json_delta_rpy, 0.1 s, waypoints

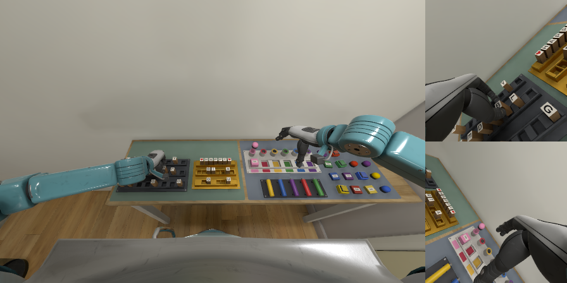R 399 -272 202, 0 -1 -100, 96 30 0, 96, tips 15 -12 123, 21 106 124, 4 106 125. L 395 213 68, 0 0 -100, -100 -1 0, 4, tips 15 -34 125, 16 -62 126, 7 -43 74. Base. Head 0 53. Camera 115 0 625, 61 0 -80, 0 -100 0

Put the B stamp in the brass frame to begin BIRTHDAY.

{"right": {"position": {"x": 0.0, "y": -0.1, "z": 0.0}}, "left": {"position": {"x": 0.1, "y": -7.0, "z": 36.4}, "grip": 0.00, "thumb": {"thumb_x": 1.0, "thumb_y": -10.0, "thumb_z": -4.1}, "index": {"index_x": 1.0, "index_y": 10.5, "index_z": -4.1}, "middle": {"middle_x": 0.0, "middle_y": 0.0, "middle_z": -3.0}}, "base": {"forward": -0.2, "left": -0.1, "turn_left": 0.0}, "head": {"pan": -0.5, "tilt": 0.0}}
